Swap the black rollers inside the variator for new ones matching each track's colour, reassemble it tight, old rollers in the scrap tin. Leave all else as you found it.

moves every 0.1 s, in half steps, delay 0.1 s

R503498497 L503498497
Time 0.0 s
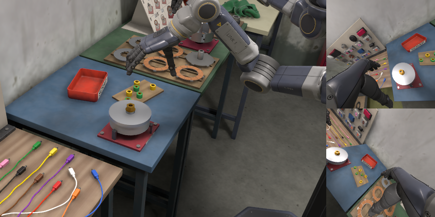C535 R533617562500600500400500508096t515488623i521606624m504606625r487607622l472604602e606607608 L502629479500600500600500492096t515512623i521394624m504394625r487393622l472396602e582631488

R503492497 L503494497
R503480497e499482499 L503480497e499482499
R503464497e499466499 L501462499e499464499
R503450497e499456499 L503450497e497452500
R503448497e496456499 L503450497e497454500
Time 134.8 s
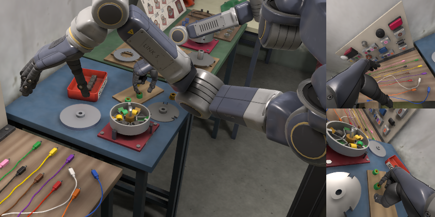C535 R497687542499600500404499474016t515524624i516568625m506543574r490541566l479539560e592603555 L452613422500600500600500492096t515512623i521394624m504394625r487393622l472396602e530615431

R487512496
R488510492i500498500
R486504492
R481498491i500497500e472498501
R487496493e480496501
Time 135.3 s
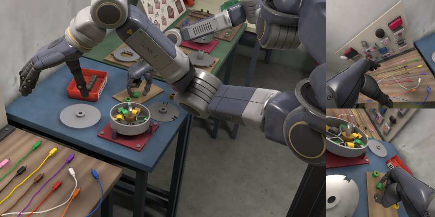C535 R492690541500600500404500473018t515524624i515571625m506543574r490541566l479539560e587605555 L452613422500600500600500492096t515512623i521394624m504394625r487393622l472396602e530615431

Ri500499500e492498500
hold
hold
R501496501t500502500i500497500
R499496504r500500499
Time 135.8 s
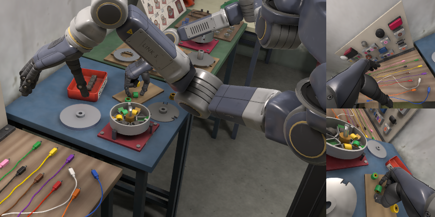C535 R491690540500600500404500473017t515524624i515570625m506543574r490541566l479539560e584604555 L452613422500600500600500492096t515512623i521394624m504394625r487393622l472396602e530615431

Rt500507499i501492498m500500498r500500497l500501498
Rt500503500i500495500m500501500r500499500l500501500
Rt500503500r500500501
R501498499t500501501i500498501m500500501l500500501
Rt500502500i500497500
Rt500503500
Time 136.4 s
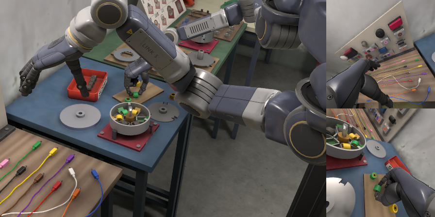C535 R490690541500600500404500473009t515529624i515563625m506544574r490540566l479540560e584604555 L452613422500600500600500492096t515512623i521394624m504394625r487393622l472396602e530615431

Ri500497499
Rt500506499i501493498m500500498r500500498l500500498
Rt501510497i502489496m500500497r500500497
Rt501510497m500500497r500500497l501500497
R501494499t501511497m500500497r500500497
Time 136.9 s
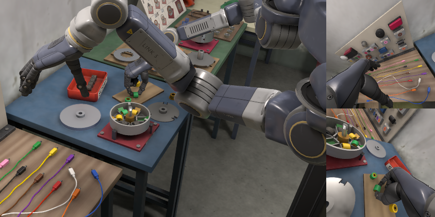C535 R490690541500600500404500473005t515532624i516560625m506543572r490540564l478540558e584604555 L452613422500600500600500492096t515512623i521394624m504394625r487393622l472396602e530615431

R501490499m500500497r500500497l501501498
R503486497i501491498m500500497r500500497l501500498
R503486497m500500497r500500497l500500498
hold
R501496499t501510497m500500497r500501497l500500498
